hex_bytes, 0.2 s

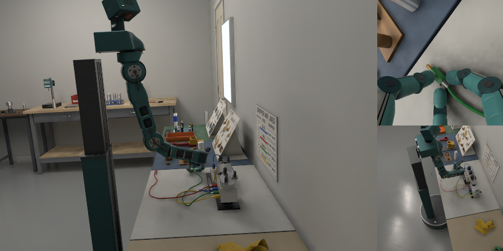R -1 626 1778, -11 76 64, 13 65 -75, 19, tips 0 -17 152, 15 9 152, -15 9 153. Base. Camera 646, -1 20 98, 100 6 0

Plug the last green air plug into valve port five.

7FF82381E7FA8007F8DF9800800800800800800800800800800800800
